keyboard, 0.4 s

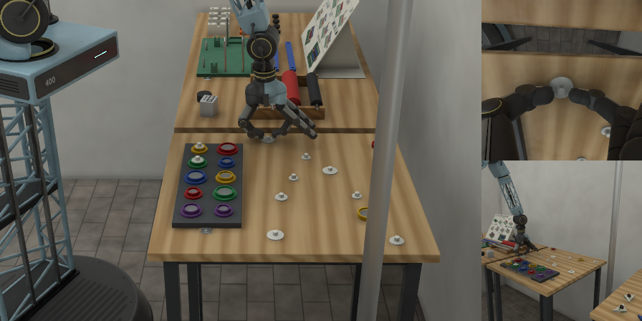R 75 919 1785, 6 100 0, 100 -6 -1, 19, tips 0 -23 158, 30 125 157, 0 20 160, -30 125 157. Camera 934, 0 49 87, 100 0 0

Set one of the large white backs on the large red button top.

> d1 f7 w1 x11 thumb 0 6 0 middle 0 -7 0
